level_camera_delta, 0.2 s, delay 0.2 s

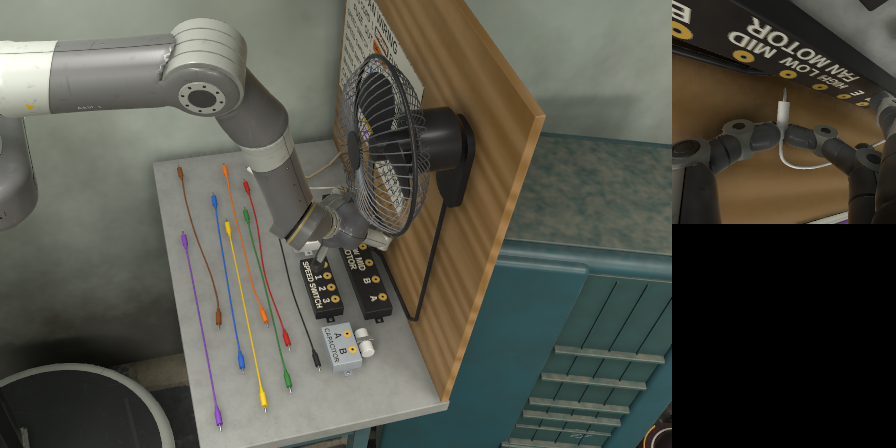R 146 1130 1060, 53 63 57, -75 3 66, 3, tips 0 -16 159, 30 92 177, 0 11 161, -30 92 177. Base. Camera 1211, 5 73 68, 100 -7 0

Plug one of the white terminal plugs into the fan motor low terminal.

R500512499505500506497t500509495i500502499m500488492r500501499 B500500500
